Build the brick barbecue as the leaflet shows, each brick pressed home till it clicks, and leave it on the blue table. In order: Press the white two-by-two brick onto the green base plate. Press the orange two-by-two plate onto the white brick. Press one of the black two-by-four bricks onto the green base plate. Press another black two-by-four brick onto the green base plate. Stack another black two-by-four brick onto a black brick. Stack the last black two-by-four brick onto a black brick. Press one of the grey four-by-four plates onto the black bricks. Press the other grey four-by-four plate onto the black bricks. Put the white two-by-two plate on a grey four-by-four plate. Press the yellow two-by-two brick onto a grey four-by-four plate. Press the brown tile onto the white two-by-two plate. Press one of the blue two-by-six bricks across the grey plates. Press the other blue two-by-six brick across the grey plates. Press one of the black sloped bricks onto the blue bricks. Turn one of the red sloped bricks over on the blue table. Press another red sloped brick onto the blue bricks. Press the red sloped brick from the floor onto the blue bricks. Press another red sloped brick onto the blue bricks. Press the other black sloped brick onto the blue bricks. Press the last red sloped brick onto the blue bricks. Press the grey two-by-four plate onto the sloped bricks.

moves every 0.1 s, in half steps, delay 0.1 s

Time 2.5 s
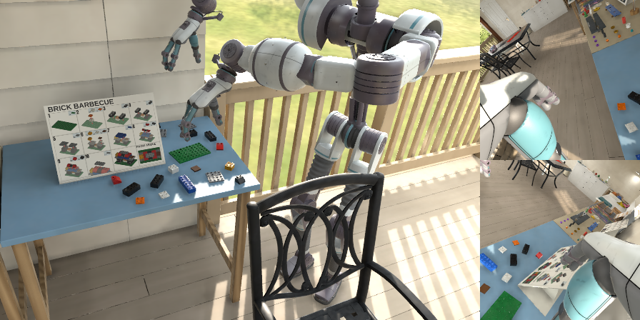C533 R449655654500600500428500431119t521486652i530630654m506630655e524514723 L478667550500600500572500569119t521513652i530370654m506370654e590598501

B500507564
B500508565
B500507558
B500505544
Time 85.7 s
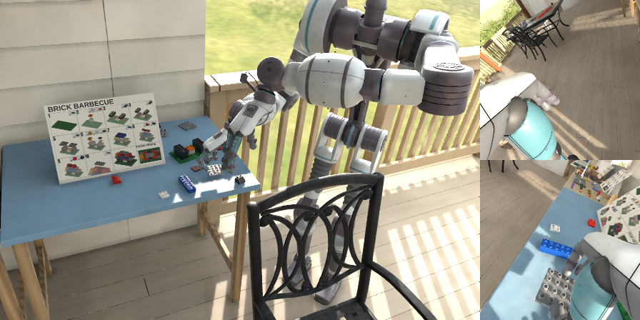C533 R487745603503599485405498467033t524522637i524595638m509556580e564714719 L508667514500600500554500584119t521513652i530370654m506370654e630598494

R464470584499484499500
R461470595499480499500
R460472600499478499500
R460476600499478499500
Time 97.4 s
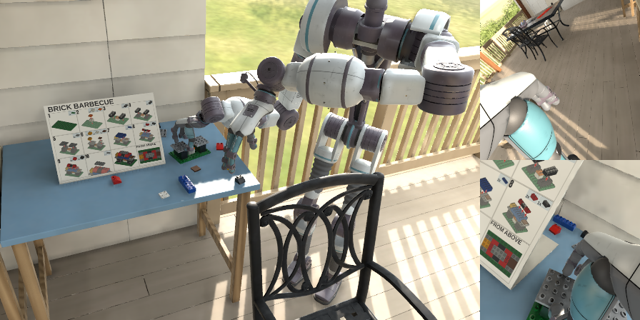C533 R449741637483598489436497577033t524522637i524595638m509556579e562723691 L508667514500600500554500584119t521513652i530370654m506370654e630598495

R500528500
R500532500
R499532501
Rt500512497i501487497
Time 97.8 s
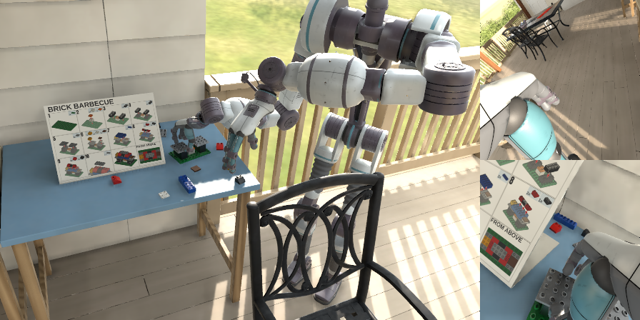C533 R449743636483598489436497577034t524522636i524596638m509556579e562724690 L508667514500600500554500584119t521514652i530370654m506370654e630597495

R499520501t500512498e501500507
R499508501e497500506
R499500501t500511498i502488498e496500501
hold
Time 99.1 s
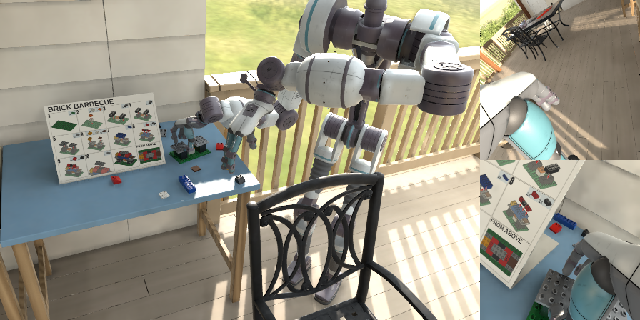C533 R449742637484598489436498577035t524521638i524597639m509556579e561723691 L508666514500600500554500584119t521513652i530370654m506370654e630598495

R500480500m500500507
R500476500m500500507
R500484500m500500507
Rt500501500m500499506
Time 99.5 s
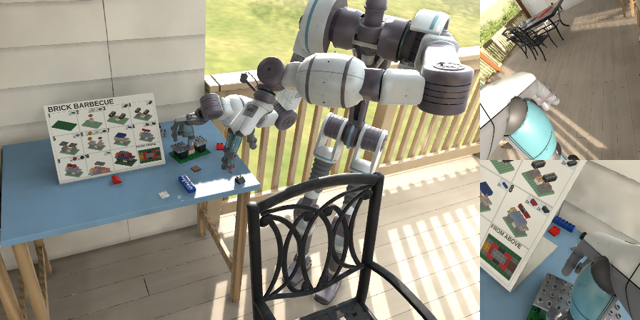C533 R449738637484598489436498577040t522517644i522600646m509556586e560723690 L508666514500600500554500584119t521513652i530370654m506370654e630597495

Rt499500500m500499504
R500500500
R500498497t501502497i501498497
R499488487501492501500t502505492i502495492m500500501
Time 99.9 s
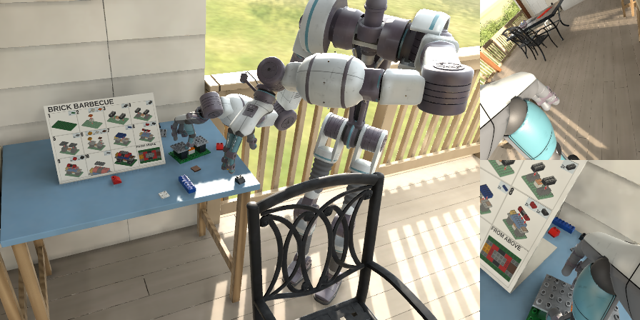C533 R449737637484598489436498577039t522517645i522600646m509555592e559723690 L508667514500600500554500584119t521513652i530370654m506370654e630598495

R495478472501482501500t502505492i502495492
R490482443503464500500t501504492i501496493e467488518
R487492418503448500500t500501500i500498500m500500499e457484525
R486502405503440500500t500505500i500494499m500500497e453482526
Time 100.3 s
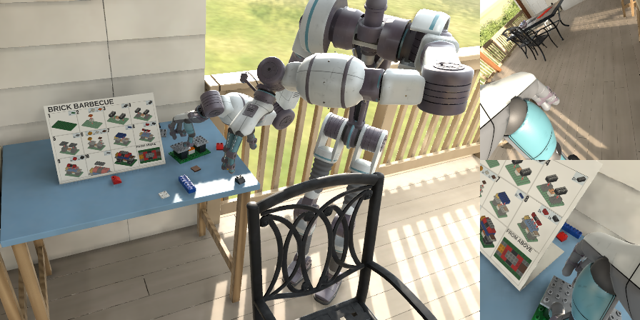C533 R448734630485598489427497568030t524523636i524593637m509554593e556722691 L508666514500600500554500584119t521513652i530370654m506370654e630597495

R485508404503438500500t500501498i500499498m499500500e452484522
R483508402501438501500t500502500i500498499m500499500e447480517
R483512402500438500500t501498498i500503499m500500502e445478515
R483514402500438500500e440476510
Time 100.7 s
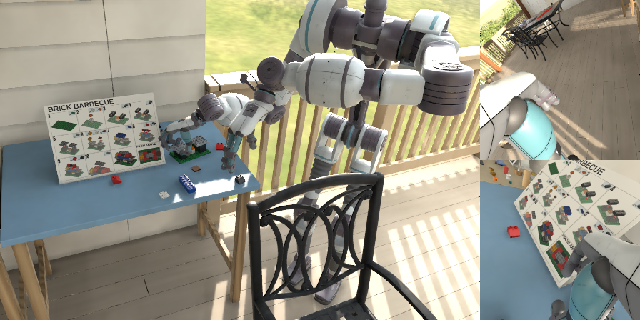C533 R445735611490599487405495532026t524525635i525590635m508554592e545719695 L508667514500600500554500584119t521513652i530370654m506370654e630598494

R485520404500438500500e435474507
R485524404500438500500e433470503
R485526404500438500500e431468497
R483528405500438500500
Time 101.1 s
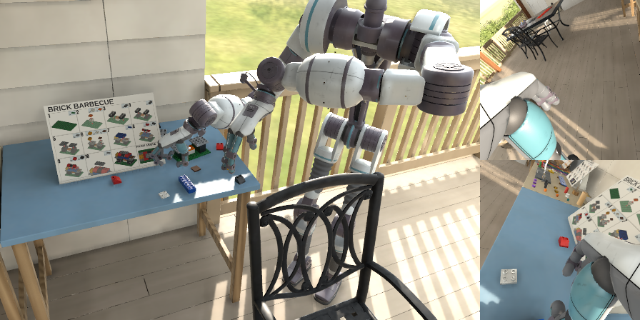C533 R443739591497599487401496489029t525524633i525592635m508554593e531713696 L508667514500600500554500584119t521513652i530370654m506370654e630598494

R485532409501440499500
R487528421499448499500
R490520438499460499500
R496514465497476500500
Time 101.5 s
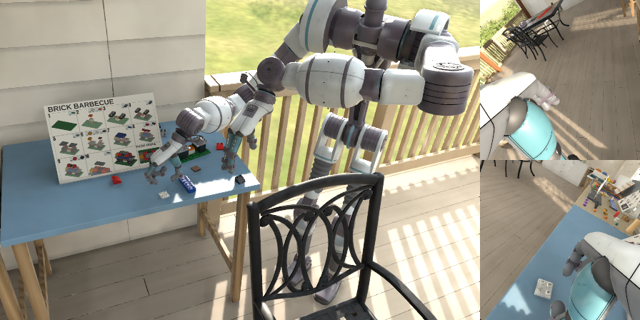C533 R440745573503599490413497451029t525524633i525592635m508554593e516706692 L508666514500600500554500584119t521513652i530370654m506370654e630597495

hold
hold
hold
R500512500
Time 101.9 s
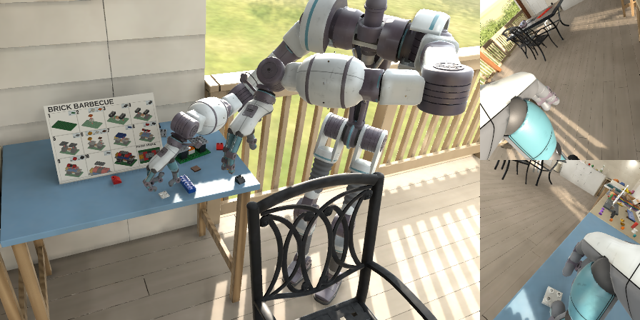C533 R440747569504599489419497442029t525524633i525592635m508554593e513705691 L508667514500600500554500584119t521513652i530370654m506370654e630598495

R499528499
R500536500499500499500
R499532501
R499524501
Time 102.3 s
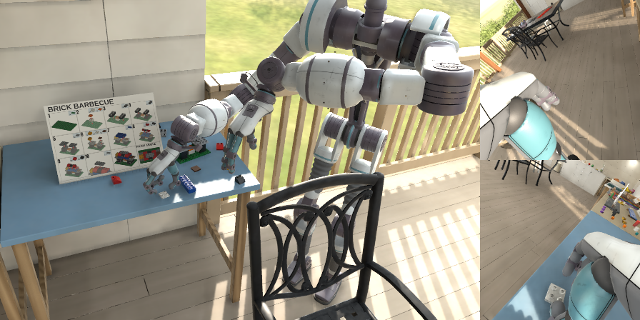C533 R440751569504599489419497442029t525524633i525592635m508554593e515706690 L508667514500600500554500584119t521513652i530370654m506370654e630598495

R500520500
R500512500
hold
hold
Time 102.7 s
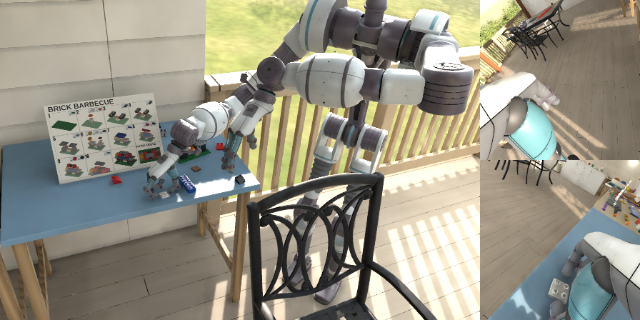C533 R439755569505599488419497442029t525524633i525592635m508554593e516706690 L508667514500600500554500584119t521514652i530370654m506370654e630598495

hold
Rt499503500i500497500
Rt500507500i501493500
Rt500509500i501490500
Rt500511500i501490501
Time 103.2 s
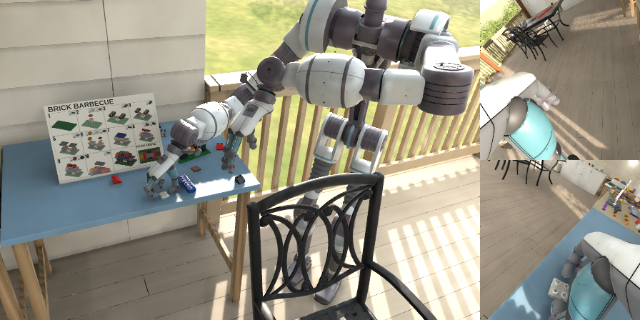C533 R439755569505599488419497442022t524528633i525587635m508554593e516706690 L508667514500600500554500584119t521514652i530370654m506370654e630598495

Ri501490501
Rt500506500i501495500
R500502500t500495499i500498498m500500499
Rt501498497i501495496m500500497
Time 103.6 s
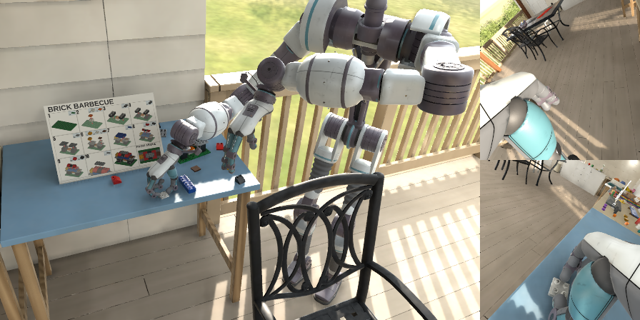C533 R439755569504599488419497442012t524535634i526581637m508554593e516706690 L508667514500600500554500584119t521514652i530370654m506370654e630598495

Rt500502497i501493496m500499496
Rt501505498m500500496
R500496500t500508498i501492498m500500496
R500494500m500500496
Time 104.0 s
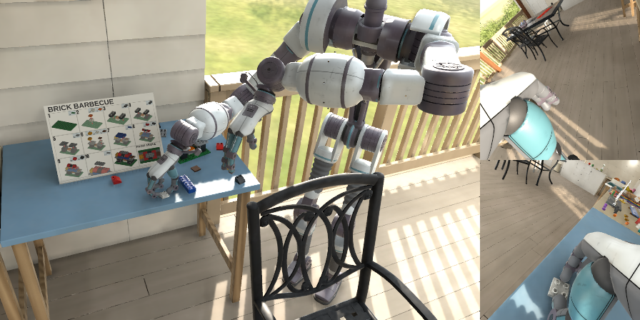C533 R439755569505599488419497442013t525533633i526579635m508554588e516706690 L508667514500600500554500584119t521513652i530370654m506370654e630598495

R500486500m500500496
R500476500m500500496
R500468500
R500466500m500500496
